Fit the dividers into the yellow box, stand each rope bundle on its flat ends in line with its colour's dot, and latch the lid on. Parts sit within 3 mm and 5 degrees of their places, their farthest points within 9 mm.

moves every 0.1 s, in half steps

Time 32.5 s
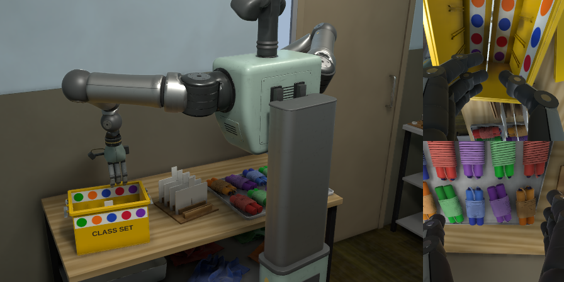C521 R552674721499600500417499444126t500425645i523574647m500574647r477574647e613560707 L412684638501600501464500593015t500517645i523479646m500485645r477479646e404577573

L595496558500490500500i500503500m500498501r500503500
L595502558500488500500i500503500m500499501r500503500
L595502556500488500500
L597504556500490500500e532510589
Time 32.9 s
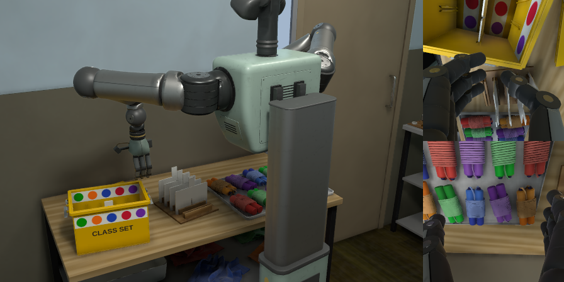C521 R552674722499600500417499444126t500425645i523574647m500574647r477574647e613559708 L432684651500600500456500590018t500519645i523482646m500483646r477482646e408579590

L595504556500490500500i500501500r500501500e536506588
L595504556500488500500e542512587
L595504558500488500500e549514587
L593506557500490500500e556516584
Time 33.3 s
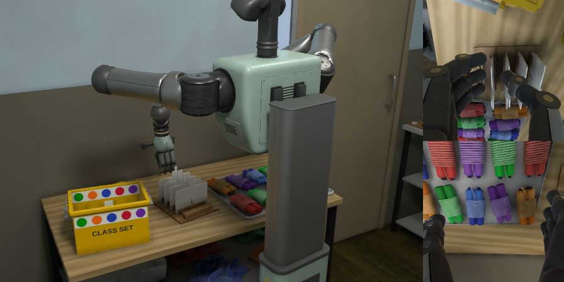C521 R552674722499600500417499444126t500425645i523574647m500574647r477574647e613560707 L453685665500600500449500586018t500519645i523482646m500483647r477482646e417581609

L588506552500490500500e558516575
Re492498502 L582510547502490498500e558520567
L574514545502490500500
L562524537502492500500
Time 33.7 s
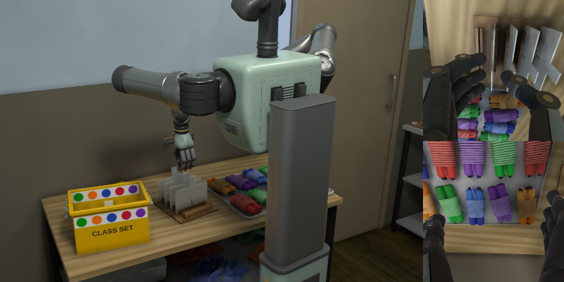C521 R552674722499600500417499444126t500425645i523574647m500574647r477574647e613559707 L471687676500600500442500582018t500519645i523482646m500483647r477482646e430585624

L545532525500496500500
L526526515500498500500
L511520504
L502510498
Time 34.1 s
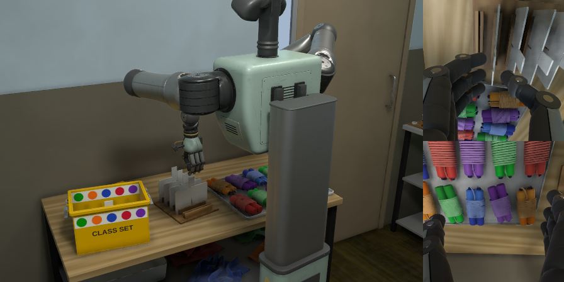C521 R552674722499600500417499444126t500425645i523574647m500574647r477574647e613560707 L478693681499600500440500580018t500519645i523482646m500483647r477482646e437590629

L499502496502500500500
hold
hold
hold
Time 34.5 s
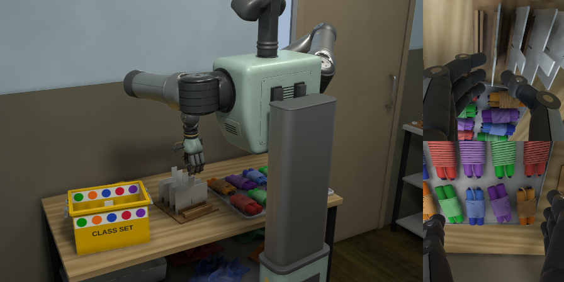C521 R552674721499600500417499444126t500425645i523574647m500574647r477574647e613560707 L478694680500600500440500580018t500519645i523482646m500483647r477482646e436590629

hold
L497498497
hold
hold
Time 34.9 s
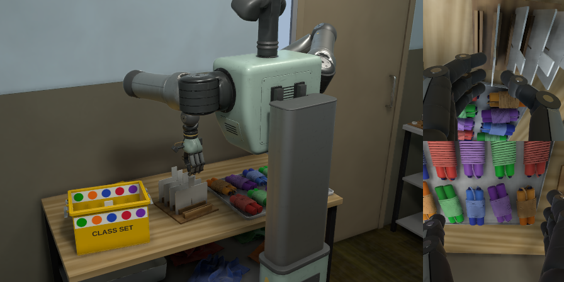C521 R552674722499600500417499444126t500425645i523574647m500574647r477574647e613560707 L478694681500600500440500580018t500519645i523482646m500483647r477482646e436590629

hold
L497510497
L497522497
L497534497
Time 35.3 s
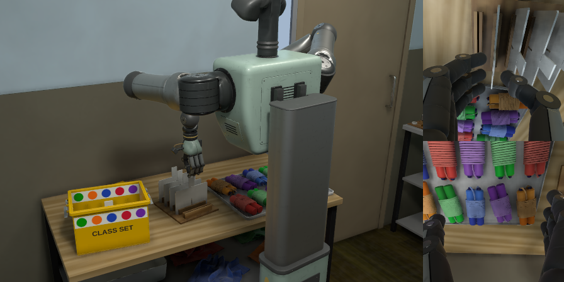C521 R552674722499600500417499444126t500425645i523574647m500574647r477574647e613560707 L477696680500600500440500580018t500519645i523482646m500483647r477482646e436592629

L499540496
L499536496500498500500
L499524496
L499510496
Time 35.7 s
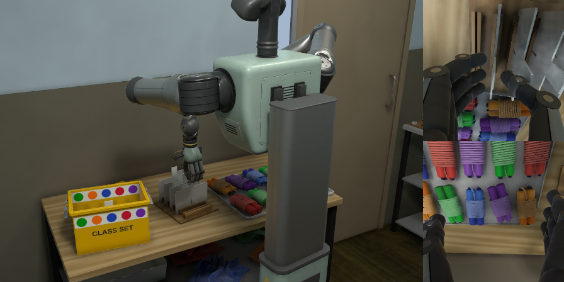C521 R552674722499600500417499444126t500425645i523574647m500574647r477574647e613560707 L477704680500600500440500580018t500519645i523482646m500483647r477482646e438596629

L499502496
hold
hold
Lt500489499m500514495
hold
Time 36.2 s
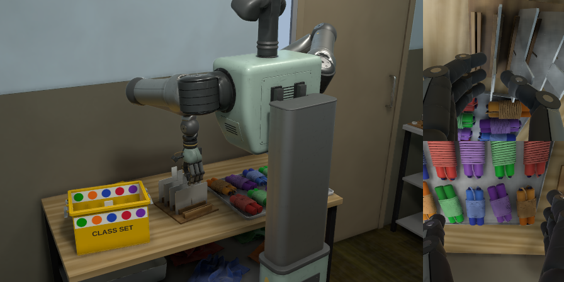C521 R552674722499600500417499444126t500425645i523574647m500574647r477574647e613560707 L477704680500600500440500580015t500517645i523482646m500485646r477482646e438597629

Lm500514495
Lm500509497
Lt500494499m500512495
Lt500492498m500513494
Lt500489497m500513493
Lt500486496m500514492
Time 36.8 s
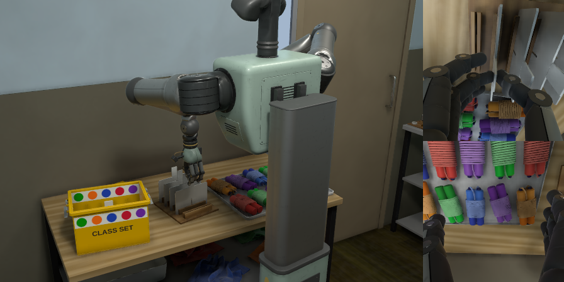C521 R552674722499600500417499444126t500425645i523574647m500574647r477574647e613560707 L477704680500600500440500580000t500510645i523482646m500495643r477482646e438596629

Lt500485494
Lt500484492
hold
hold
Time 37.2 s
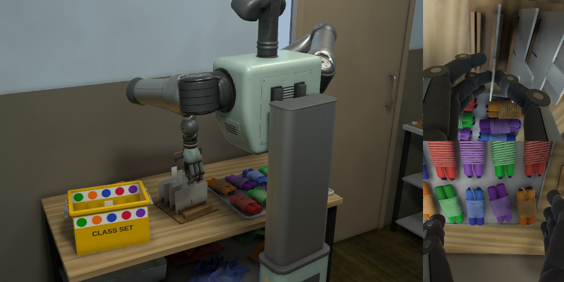C521 R552674722499600500417499444126t500425645i523574647m500574647r477574647e613560707 L477704680500600500440500580000t500508645i523482646m500493643r477482646e438596629

L499490496
L499480496
L500456498
L499434496
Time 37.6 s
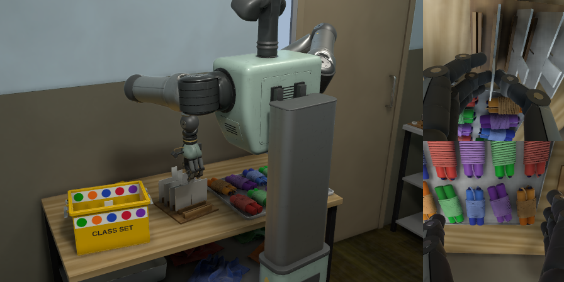C521 R552674722499600500417499444126t500425645i523574647m500574647r477574647e613560707 L477698680500600500440499580000t500508645i523482646m500493643r477482646e437594629

L499412494
L496400493e487426497
L488394492500498500500e492406494
L481394488500496500500e490398484
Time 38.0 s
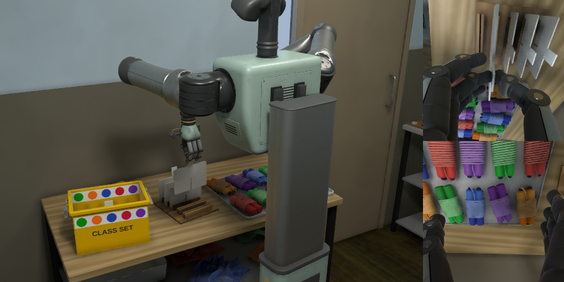C521 R552674722499600500417499444126t500425645i523574647m500574647r477574647e613560707 L475676679499600501439499579000t500508645i523482646m500493643r477482646e433578627

L471398480500492498500e483408471
L458406470498490498500e481410459
L445418463498488500500e472430449
L429432457500484500500e461454437
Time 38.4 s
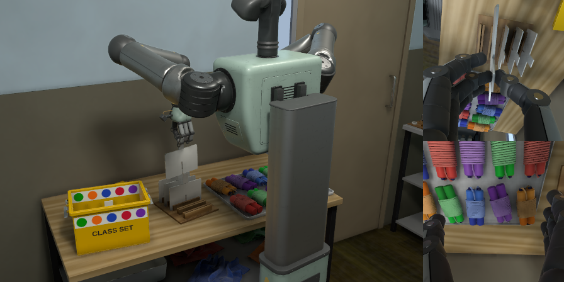C521 R552674722499600500417499444126t500425645i523574647m500574647r477574647e613560707 L465657673499600501432499574000t500508645i523482646m500493643r477482646e428559618

L417452449500482500500
L412472446500480500500
L410488445498478500500
L405496444498478500500
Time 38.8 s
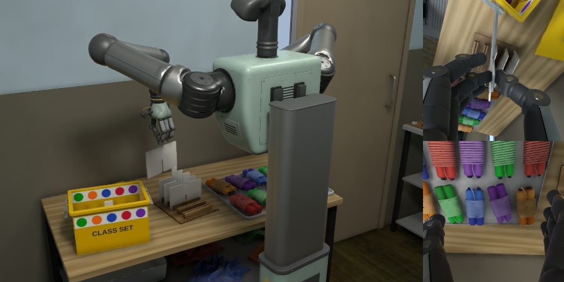C521 R552674721499600500417499444126t500425645i523574647m500574647r477574647e613560707 L446652662500600500422500562000t500508645i523482646m500493643r477482646e417556601

L405500442500478500500
L407502443500478500500e470504429
L407502443500478500500
L407502441500478502500
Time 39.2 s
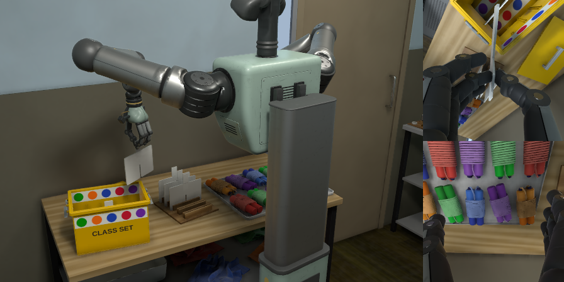C521 R552674721499600500417499444126t500425645i523574647m500574647r477574647e613560707 L425653650500600500412500548000t500508645i523482646m500493643r477482646e410557584

L406502439500478502500
L407500443500480500500
L405502444498478500500
L410502445498478500500e494508454
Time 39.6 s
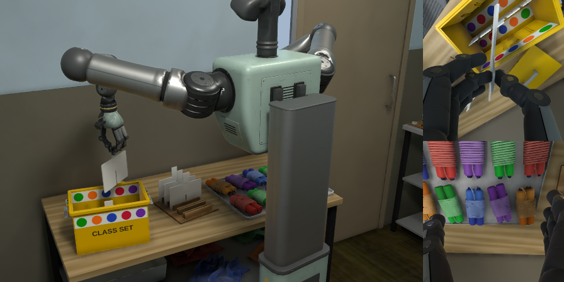C521 R552674721499600500417499444126t500425645i523574647m500574647r477574647e613560707 L405653638500600500406500533000t500508645i523482646m500493643r477482646e406561569

L410502445500478502500e496506456
L414502448500480502500
L423506452500482502500
L438512461500486500500
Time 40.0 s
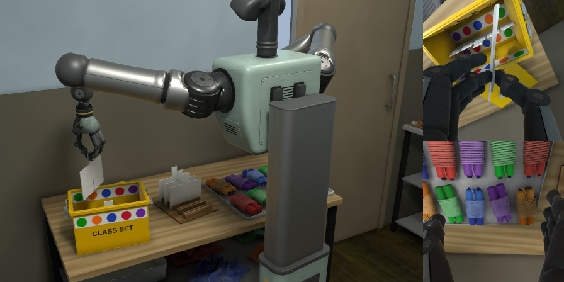C521 R552674721499600500417499444126t500425645i523574647m500574647r477574647e613560707 L387655627500600500402500519000t500508645i523482646m500493643r477482646e405564559

L459514472498490500500
L480510486498494502500
L495504495500498502500
hold
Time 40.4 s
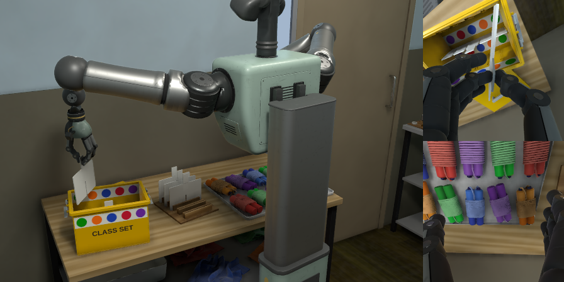C521 R552674721499600500417499444126t500425645i523574647m500574647r477574647e613560707 L382657624500600500401500516000t500508645i523482646m500493643r477482646e405566557

hold
hold
hold
hold
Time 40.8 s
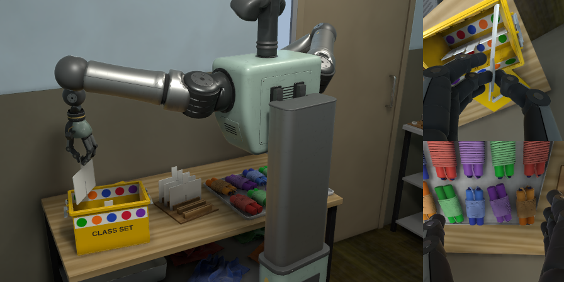C521 R552674721499600500417499444126t500425645i523574647m500574647r477574647e613560707 L382657624500600500401500516000t500508645i523482646m500493643r477482646e405566557

L504498501
hold
L504496499
hold
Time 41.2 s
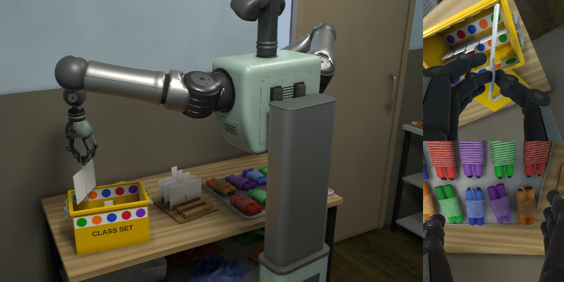C521 R552674721499600500417499444126t500425645i523574647m500574647r477574647e613560707 L382657625500600500401500516000t500508645i523482646m500493643r477482646e405565557

hold
hold
L502506498500500502500
L501516496503498503500
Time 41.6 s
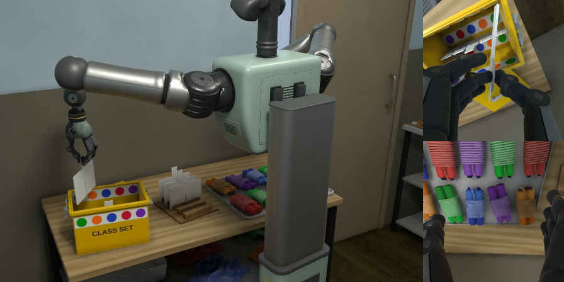C521 R552674721499600500417499444126t500425645i523574647m500574647r477574647e613560707 L382658625499600500401499516000t500508645i523482646m500493643r477482646e405566557

L501528496502492502500
L503534495500486502500
L502532498500476502500
L502530500500468500500
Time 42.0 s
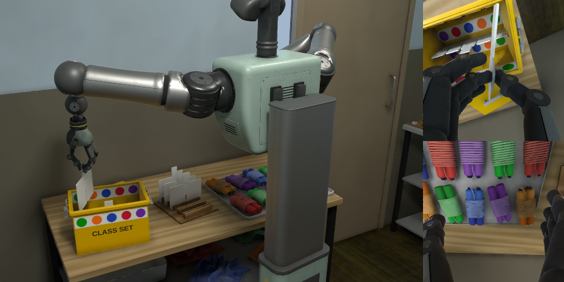C521 R552674721499600500417499444126t500425645i523574647m500574647r477574647e613560707 L382665624498600501400498501000t500508645i523482646m500493643r477482646e404569557

L502526500500464500500e499506513
L504524499500464500500
L504524499502466500500
L503526497500470500500
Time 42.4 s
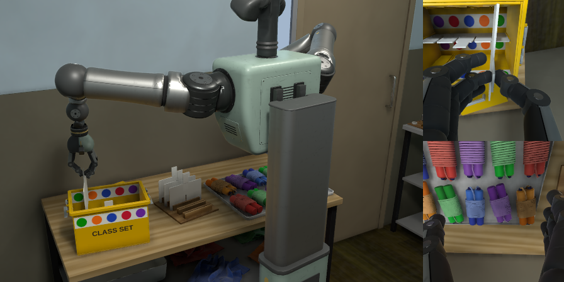C521 R552674721499600500417499444126t500425645i523574647m500574647r477574647e613560707 L382671624498600500403498475000t500507645i523482646m500493643r477482646e404571558

L502522498500480500500
L502520498500490500500
hold
L502504498
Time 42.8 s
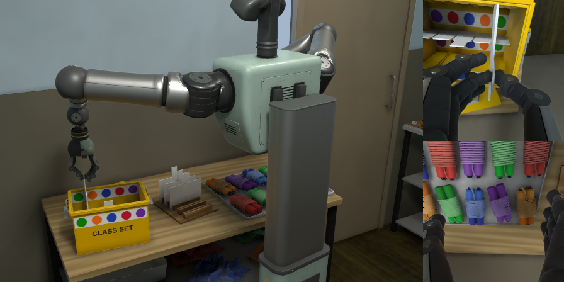C521 R552674721499600500417499444126t500425645i523574647m500574647r477574647e613560707 L382674624498600500405498468000t500507645i523482646m500493643r477482646e404573559

hold
hold
L503502495
L501506496
L501512496
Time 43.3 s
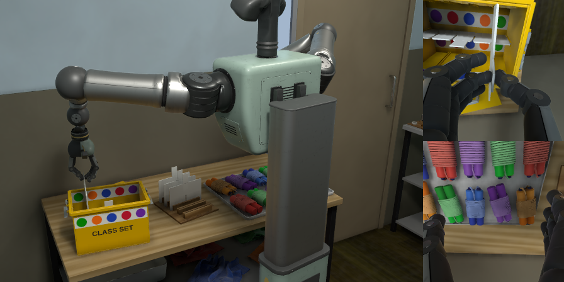C521 R552674721499600500417499444126t500425645i523574647m500574647r477574647e613560707 L382675624497600500405498468000t500507645i523482646m500493643r477482646e404573560

L501518496
L501528496
L502536498
L501548496
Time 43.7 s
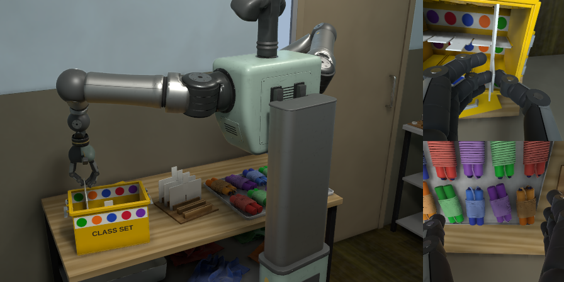C521 R552674721499600500417499444126t500425645i523574647m500574647r477574647e613560707 L382681624497600500405498468000t500507645i523482646m500493643r477482646e403575561

L502556498500502502500
L503564497
L502566498
L501560496
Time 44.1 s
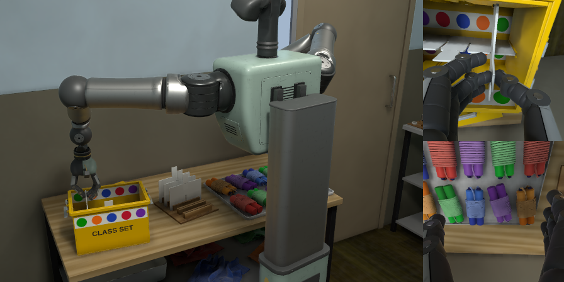C521 R552674721499600500417499444126t500425645i523574647m500574647r477574647e613560707 L382694624497600500405497468000t500507645i523482646m500493643r477482646e403581564

L501548496
L503534495
L503520495
L502508498
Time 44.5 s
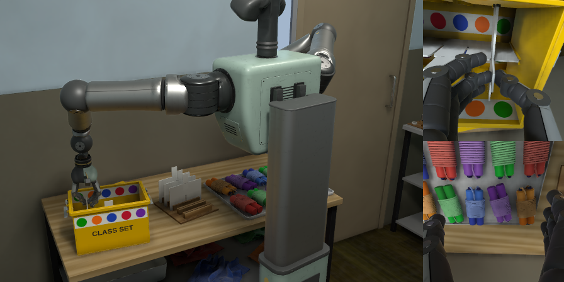C521 R552674721499600500417499444126t500425645i523574647m500574647r477574647e613560707 L383700624497600500405497468000t500507645i523482646m500493643r477482646e403585566

hold
hold
Lt500501500m500513494
Lt500501500m500504498
L501492496m500499500
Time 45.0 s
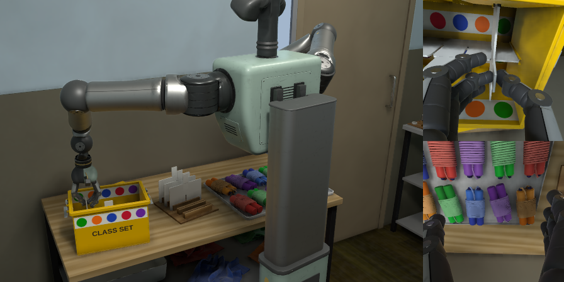C521 R552674721499600500417499444126t500425645i523574647m500574647r477574647e613560707 L383700624497600500405497468000t500510645i523482646m500494643r477482646e403585566

L502480498i500499500r500499500
L506454501500502500500t500499499i500498500m500498500r500498500
L516430509500506500500
L536428523500514500500t500502499i500496500m500497500r500496500
